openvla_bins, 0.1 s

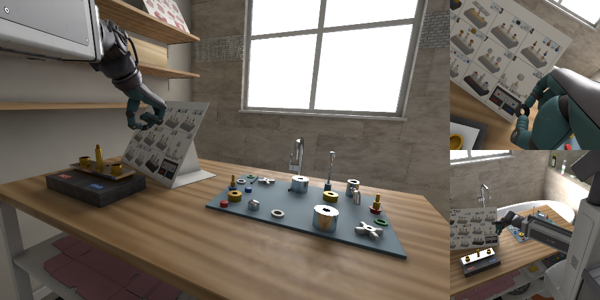R -218 -54 597, -18 92 35, 64 -16 75, 0, tips 18 33 104, 19 62 104, 7 33 76, -8 29 69, -17 31 62. Base. Camera 273, 3 -97 -22

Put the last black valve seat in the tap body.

111 134 131 128 125 128 0 128 128 128 128 128 128 128 128 128 128 128 128 128 128 128 128 128 128
